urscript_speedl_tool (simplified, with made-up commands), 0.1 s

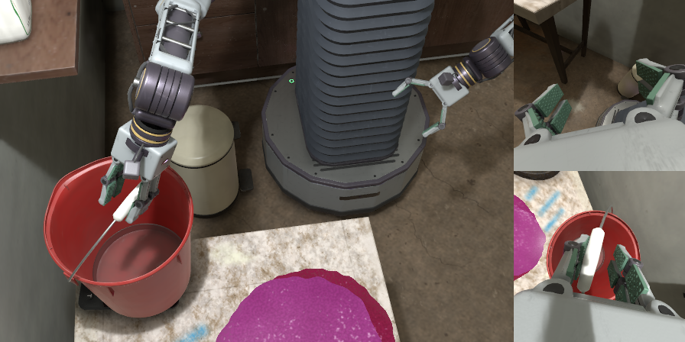R -255 936 553, -40 87 -29, -83 -21 52, 44. L 336 1284 990, -77 57 -28, -57 -43 70, 112. Camera 2075, -3 84 54, 100 3 0

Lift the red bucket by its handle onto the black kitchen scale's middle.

right: speedl(in_tool([-0.014, -0.088, -0.023, -0.61, 0.12, -0.34]), a=5)
right: rq_move(141)
left: speedl(in_tool([0.000, 0.000, 0.000, 0.00, 0.00, 0.00]), a=5)
left: rq_move(0)
